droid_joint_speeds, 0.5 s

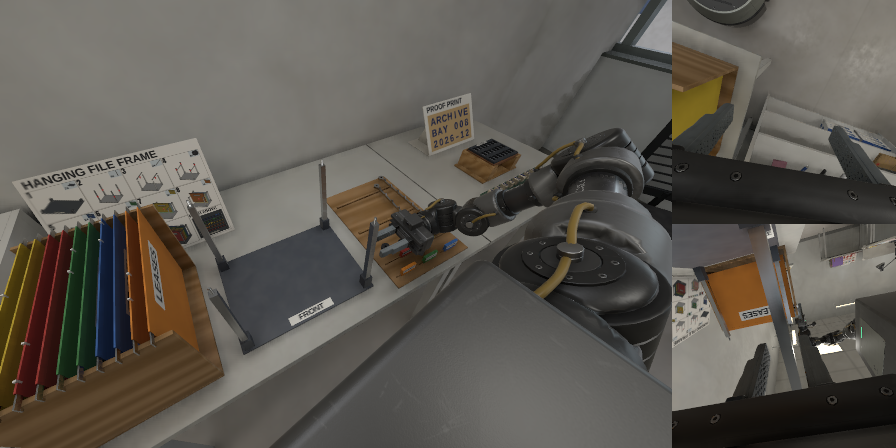R joints 63 83 -120 100 28 66 60, 353 -368 152, 16 99 0, -99 16 0, 34. L joints -25 127 28 120 -70 27 142, 409 442 302, 0 0 -100, 0 100 0, 110. Torso joints 704. Base. Head -38 47. Camera 113 -49 641, 54 -42 -73, -62 -79 0

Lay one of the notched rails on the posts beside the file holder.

[0.54, 0.18, 0.07, -0.22, -1.24, -0.13, -1.28, 0.74, 0.00, 0.00, 0.00, 0.00, 0.00, 0.00, 0.00, 0.00, 0.000, 0.000, 0.000, 0.000, 0.00, 0.00]
